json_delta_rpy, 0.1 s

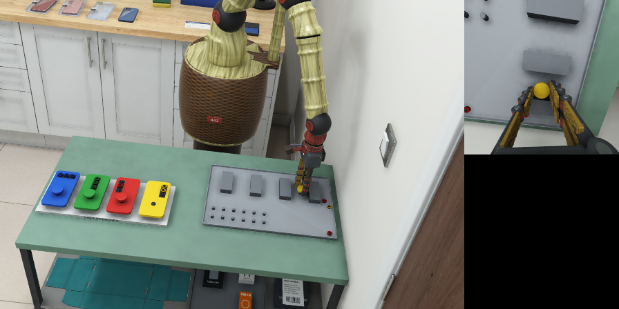R 473 377 37, 0 0 -100, -97 -25 0, 36. Base. Camera 1853 208 1220, -78 -6 -62, -14 99 9

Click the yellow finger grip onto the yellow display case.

{"arm": {"position": {"x": 0.7, "y": -2.0, "z": 9.9}, "grip": 0.20}}
